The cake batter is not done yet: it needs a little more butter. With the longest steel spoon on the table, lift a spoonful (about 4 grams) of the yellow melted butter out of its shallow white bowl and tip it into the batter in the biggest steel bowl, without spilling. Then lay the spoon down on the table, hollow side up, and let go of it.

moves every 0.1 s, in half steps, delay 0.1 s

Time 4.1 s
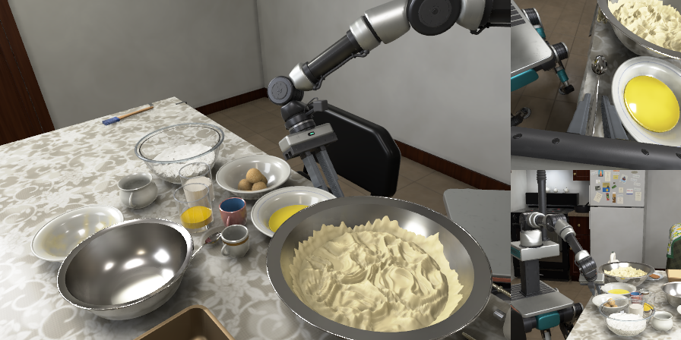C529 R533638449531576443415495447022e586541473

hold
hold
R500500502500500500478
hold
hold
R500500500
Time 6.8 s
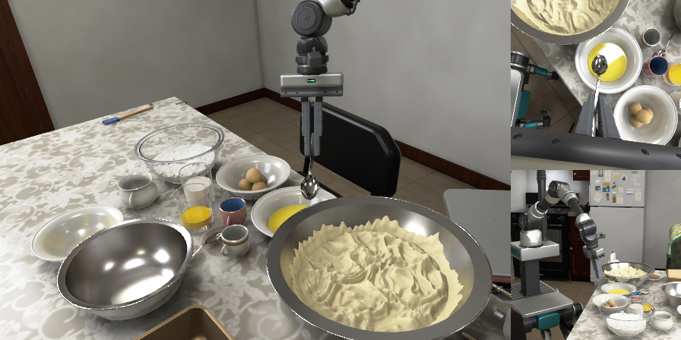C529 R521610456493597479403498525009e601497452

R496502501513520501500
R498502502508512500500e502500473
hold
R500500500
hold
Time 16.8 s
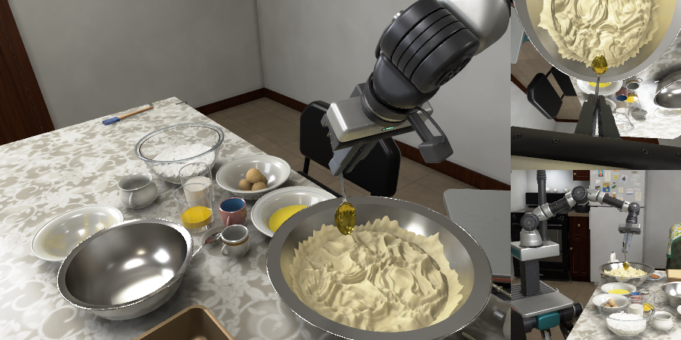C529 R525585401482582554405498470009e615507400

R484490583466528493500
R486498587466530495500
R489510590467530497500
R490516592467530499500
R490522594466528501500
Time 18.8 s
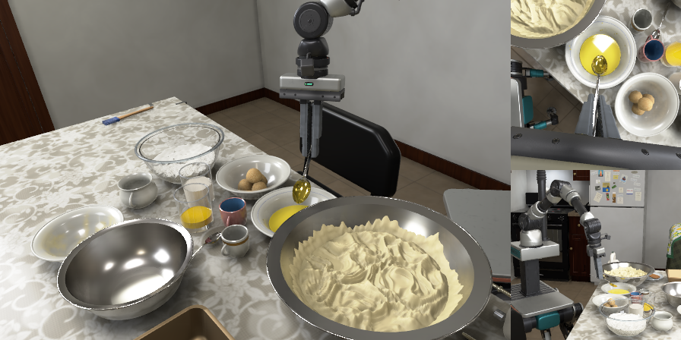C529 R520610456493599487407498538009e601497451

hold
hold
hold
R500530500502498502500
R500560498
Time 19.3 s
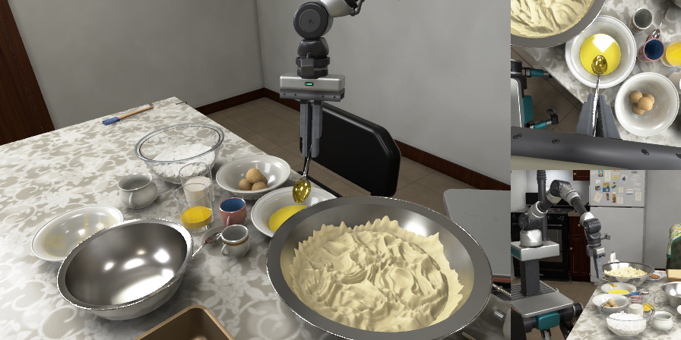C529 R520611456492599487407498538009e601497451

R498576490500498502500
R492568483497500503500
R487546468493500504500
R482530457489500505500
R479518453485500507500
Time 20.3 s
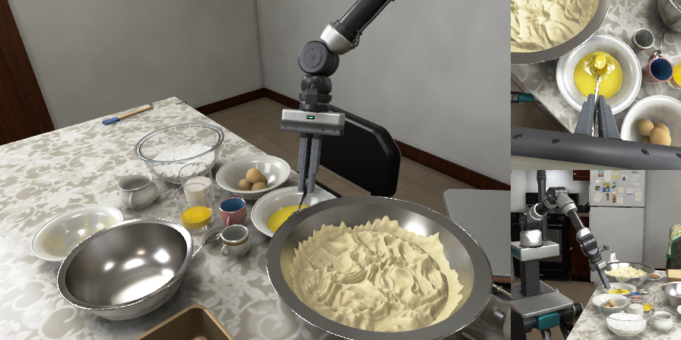C529 R515625443479587455408497538009e597506469

R495456495455500520500
R501448504
R504448509
R507460513
R508470517
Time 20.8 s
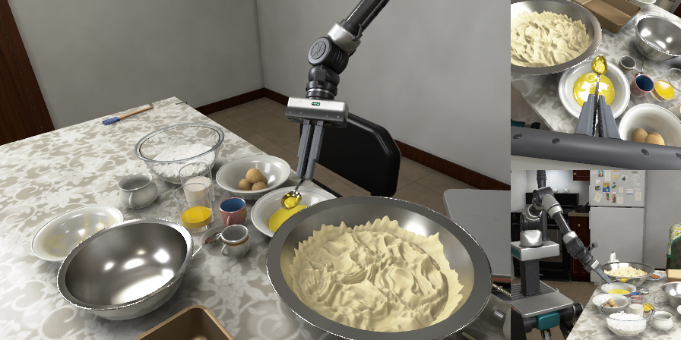C529 R515616444471574440408496539009e601504482

R508474517502500500500
R507480515
R506484511504500501500
R511488504
R515490493
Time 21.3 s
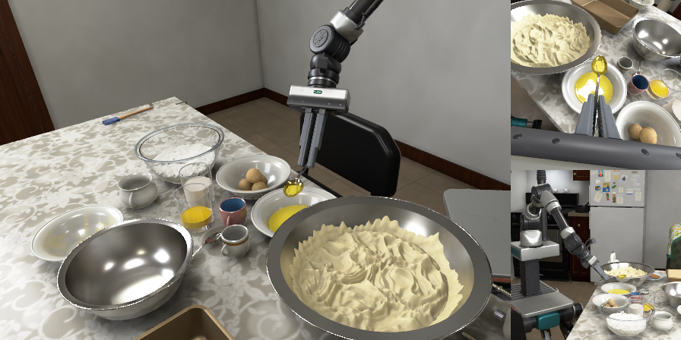C529 R517611447471576441408495539009e604500482

R520494479
R525496466
R532498452498500500500
R540498442498500498500
R545498435496500499500
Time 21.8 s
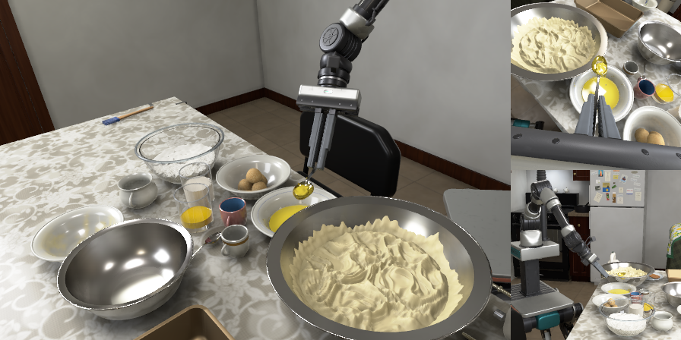C529 R523611439471575441408495539009e607496480

R550500430495500497500
R552500427
R554500427497500497500
R550496432503498495500
R547490436508498492500
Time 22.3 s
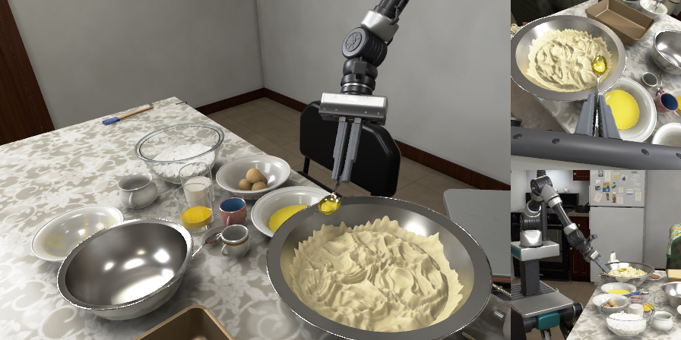C529 R534611424472575440408497539009e610491477

R539480444520498487500
R530472450531496485500
R513462458548488483500e530456356
R496454464560480483500e523474345
R477450470570470483500
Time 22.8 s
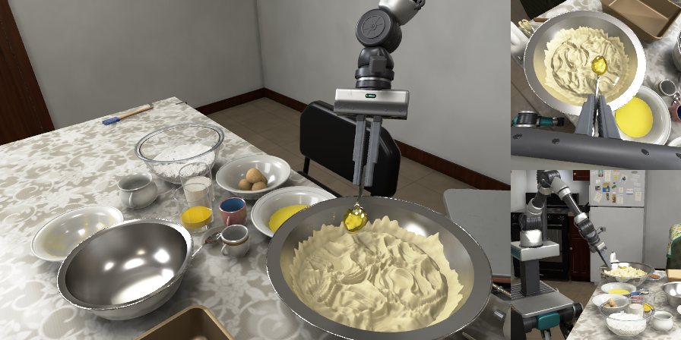C529 R539604413485590459405498532009e615482453

R463450473576464483500
R454452469581458486500
R451454462584452492500
R456460448584448498500
R464466438583446504500
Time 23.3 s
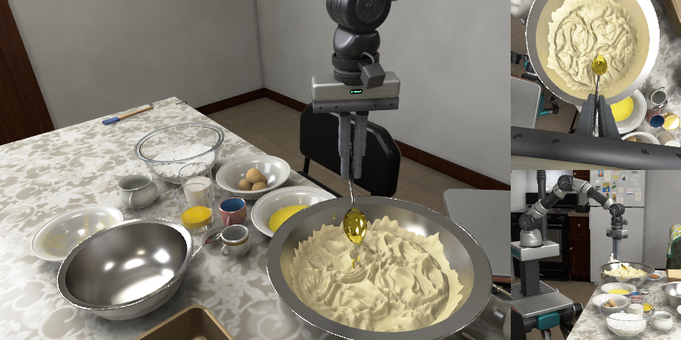C529 R531594405498599514400498499009e611494421

R475472434578448509500
R485476434570450513500
R495482440561456515500
R503486448551462516500
R506490460538470512500
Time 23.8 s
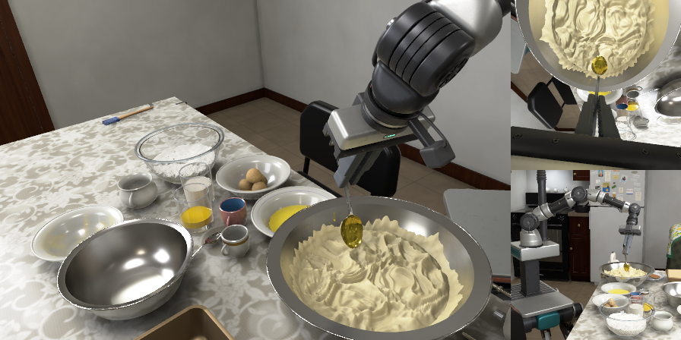C529 R528589391477579556407499463009e616510397

R507494474524480509500
R503498487513488505500
hold
hold
hold
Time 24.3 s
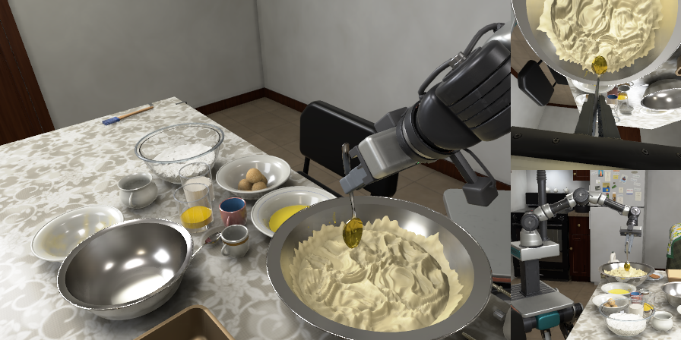C529 R528588388468571562411500454009e620512392

hold
hold
hold
hold
hold
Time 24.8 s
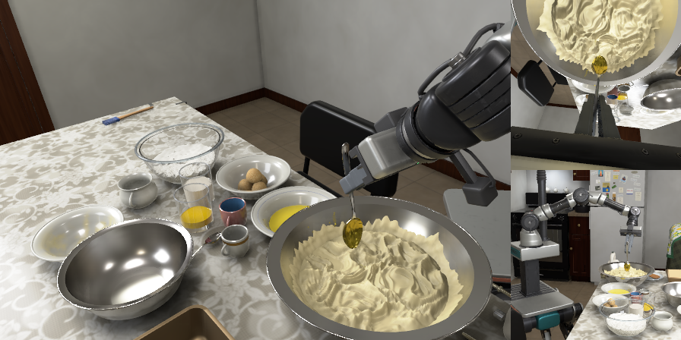C529 R528589388468571562411500454009e620512392

hold
hold
hold
hold
hold
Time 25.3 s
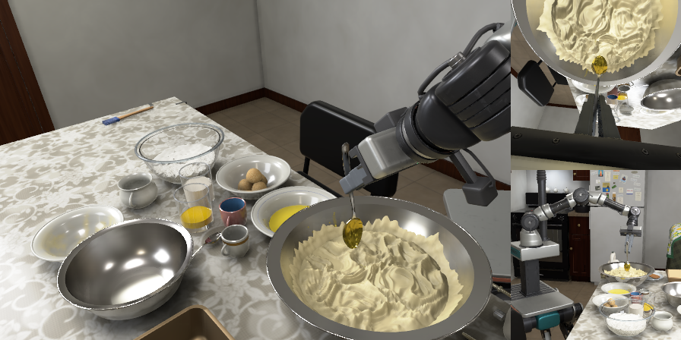C529 R528589388468571562411500454009e620512392

hold
hold
hold
hold
hold
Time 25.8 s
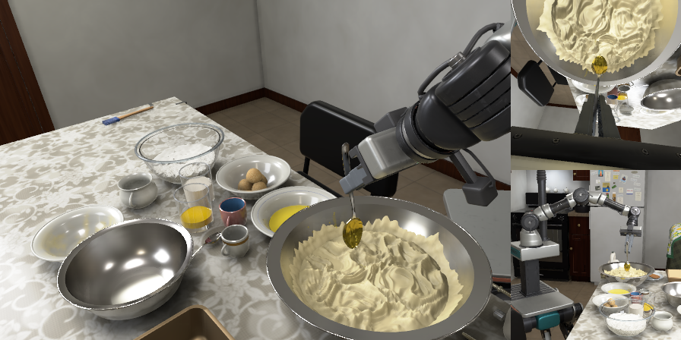C529 R528589388468571562411500454009e620512392

hold
hold
hold
hold
hold
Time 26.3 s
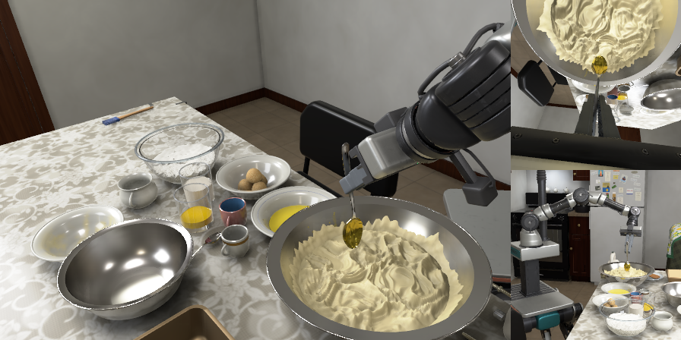C529 R528589388468571562411500454009e620512392

hold
hold
hold
hold
hold
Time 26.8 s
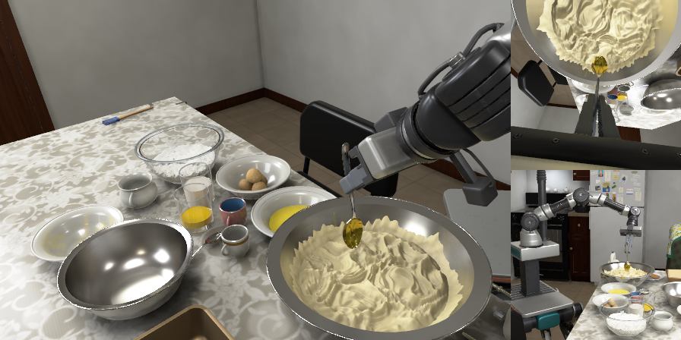C529 R528589388468571562411500454009e620512392

hold
hold
R499500504498500498500
R498502511493500497500
R494506520484500493500
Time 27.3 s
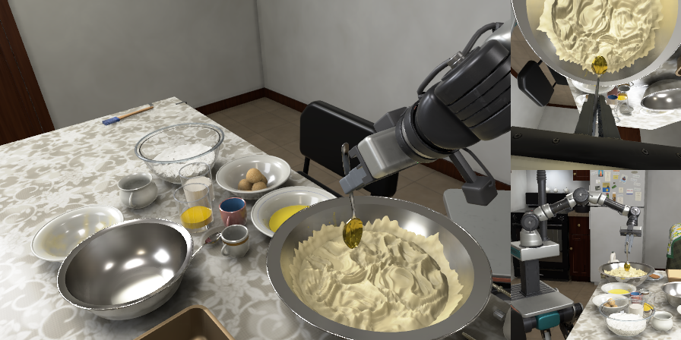C529 R528589389468572561411500454009e620511393

R492510530477500489500
R489514541470498484500
R488516548463496480500
R488516550458496478500
R487516552456496479500
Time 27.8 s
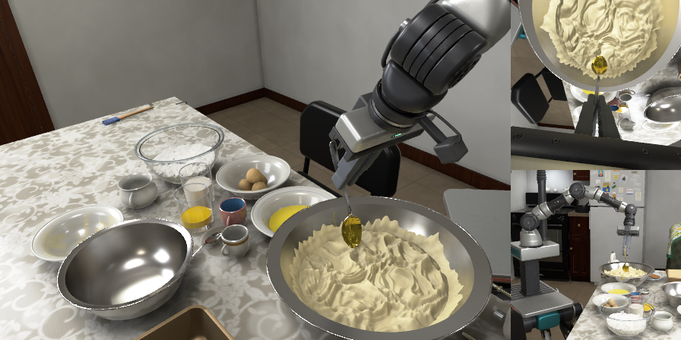C529 R526592397477587543412500453009e616500406

R487516552456496479500
R487514554456496479500
R487512554456496479500
R489512554456496477500
R487512552456496477500
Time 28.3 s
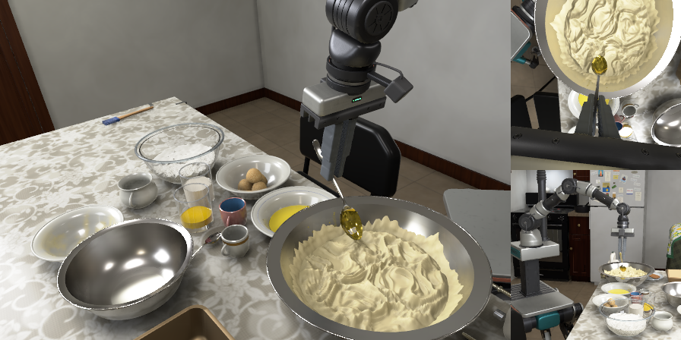C529 R523595409491599512413498450009e608494427

R487512552456496477500
R489510554456498479500
R491512559458498478500
R497518570458496478500
R502524582458496476500
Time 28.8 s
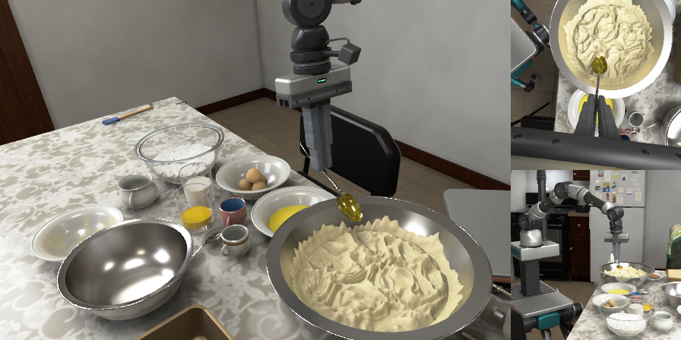C529 R521598421508598480414497449009e598501448

R511532596458496478500
R519540606460496478500
R525546613463496480500
R527548613467496479500
R525556597471498482500
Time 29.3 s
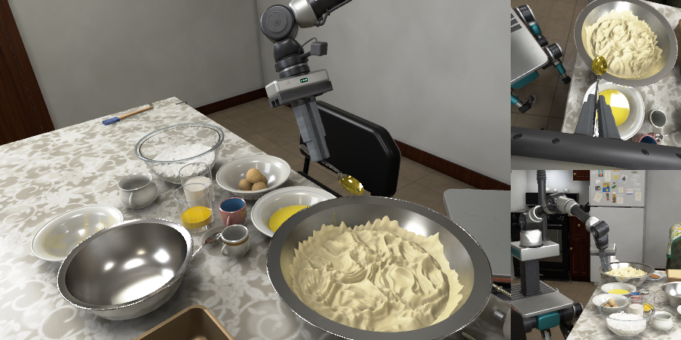C529 R525606444524585453415495448009e591518471

R525566574476498485500
R524580542484498491500
R522592516490498494500
R519598494
R515598484
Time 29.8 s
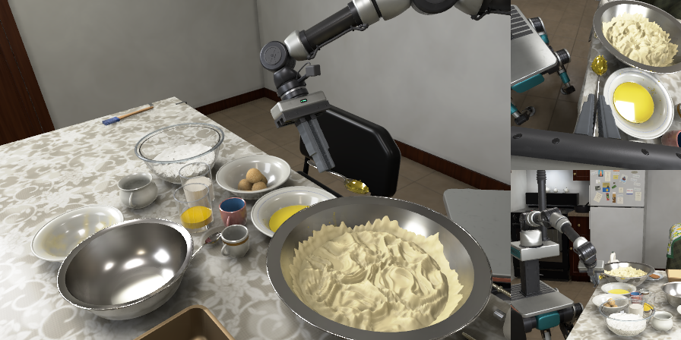C529 R530623453531576444415495447009e588536479

R514586481
R512568481
R509548486
R506530490
R505516493
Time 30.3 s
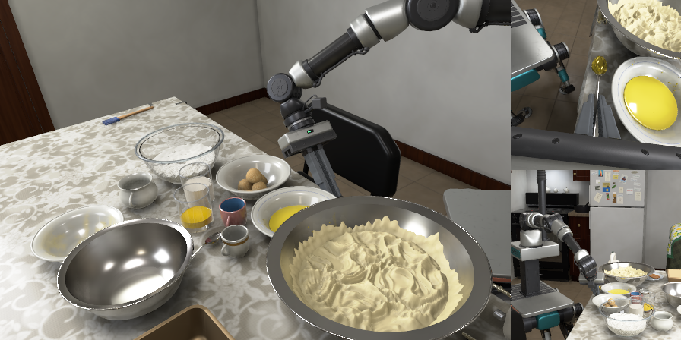C529 R532638450531577444415496447009e587542478

hold
R500502498
hold
hold
R500500500500500500513
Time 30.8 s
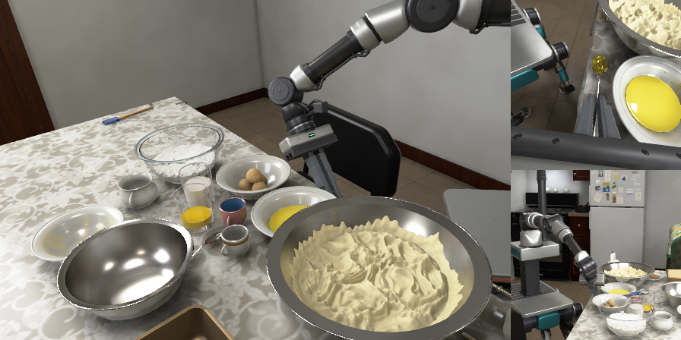C529 R533639449531577444415496447009e587542478

hold
hold
hold
hold
R499492504
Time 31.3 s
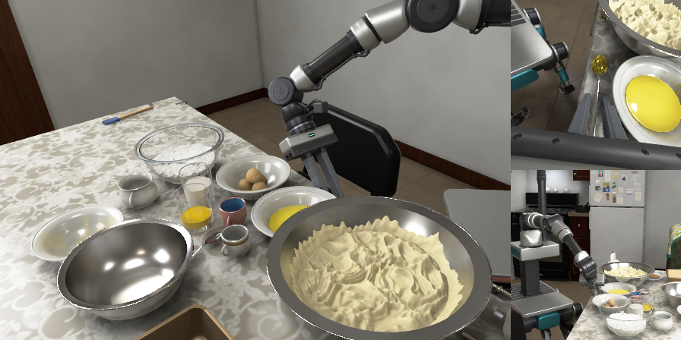C529 R533639449531577444415496447022e587542478

R495480507
R491460514
R486442521500502500504
R488424527
R490412531500500500517
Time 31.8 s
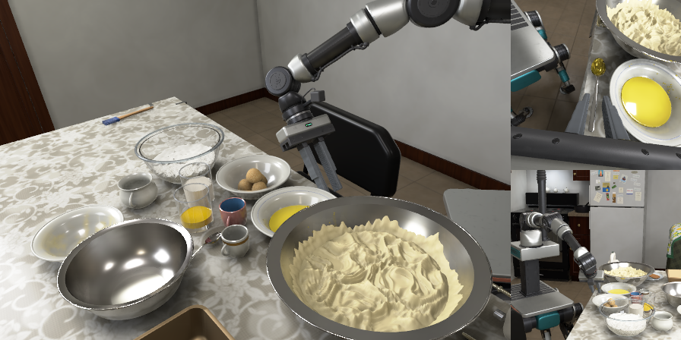C529 R531630452531577444415496448026e588538479

R501400533
R513396532500500500513
R523404528
R523418522500500500504
R518442515
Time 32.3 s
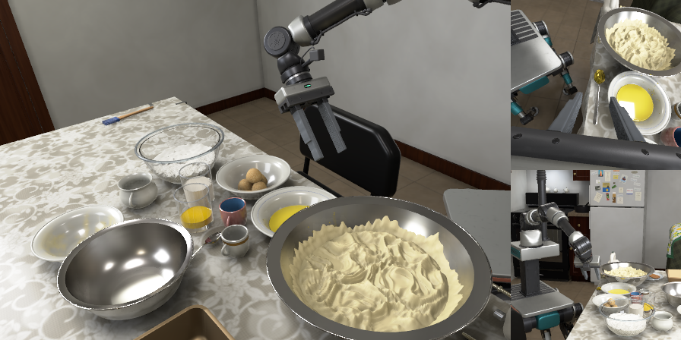C529 R533609459530577444415495448060e592523482

R512460510
R507480505
hold
hold
R500500500
